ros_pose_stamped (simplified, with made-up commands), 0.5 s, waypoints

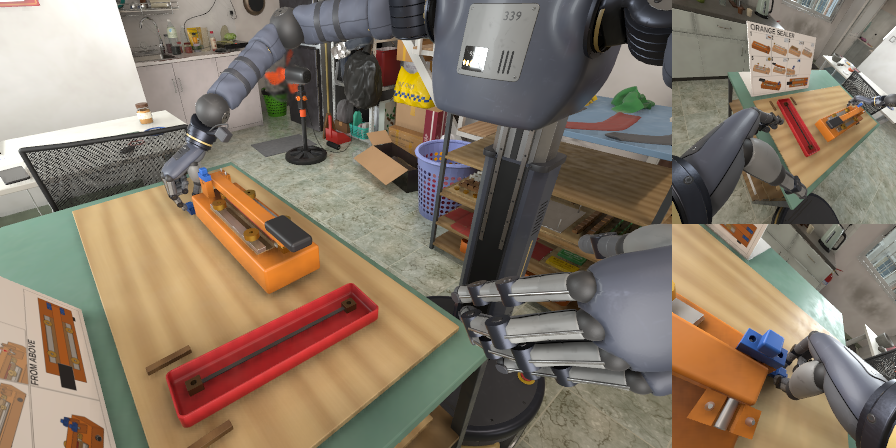R 579 -433 33, 0 0 -100, 100 -4 0, 1, tips 15 36 124, 16 60 125, 6 44 71, -10 40 63, -21 40 56. L 517 297 255, -36 -74 -57, -93 31 18, 96, tips 15 12 123, 21 -106 124, 4 -106 125, -13 -107 122, -28 -104 102. Base. Camera 766 371 441, -51 -67 -54, -78 63 -3
right_pose: {position: {x: 0.5795, y: -0.4326, z: 0.0332}, orientation: {x: -0.723, y: -0.691, z: -0.002, w: 0.000}}
right_gripper: {position: 0.0008}
right_thumb: {thumb_x: 0.0151, thumb_y: 0.0363, thumb_z: 0.1241}
right_index: {index_x: 0.0163, index_y: 0.0604, index_z: 0.1253}
right_middle: {middle_x: 0.0064, middle_y: 0.0438, middle_z: 0.0710}
right_ring: {ring_x: -0.0097, ring_y: 0.0403, ring_z: 0.0628}
right_little: {little_x: -0.0210, little_y: 0.0395, little_z: 0.0564}
left_pose: {position: {x: 0.5170, y: 0.2974, z: 0.2554}, orientation: {x: 0.552, y: -0.692, z: 0.202, w: 0.419}}
left_gripper: {position: 0.0960}
left_thumb: {thumb_x: 0.0150, thumb_y: 0.0120, thumb_z: 0.1231}
left_index: {index_x: 0.0211, index_y: -0.1057, index_z: 0.1242}
left_middle: {middle_x: 0.0040, middle_y: -0.1062, middle_z: 0.1253}
left_ring: {ring_x: -0.0125, ring_y: -0.1069, ring_z: 0.1215}
left_little: {little_x: -0.0281, little_y: -0.1044, little_z: 0.1022}
base: {forward: 0.0000, left: 0.0000, turn_left: 0.000}

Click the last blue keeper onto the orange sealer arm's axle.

right_pose: {position: {x: 0.5793, y: -0.4318, z: 0.0581}, orientation: {x: -0.723, y: -0.691, z: -0.002, w: 0.000}}
right_gripper: {position: 0.0000}
right_thumb: {thumb_x: 0.0161, thumb_y: 0.0473, thumb_z: 0.1205}
right_index: {index_x: 0.0177, index_y: 0.0500, index_z: 0.1221}
right_middle: {middle_x: 0.0065, middle_y: 0.0440, middle_z: 0.0652}
right_ring: {ring_x: -0.0096, ring_y: 0.0412, ring_z: 0.0573}
right_little: {little_x: -0.0212, little_y: 0.0407, little_z: 0.0524}
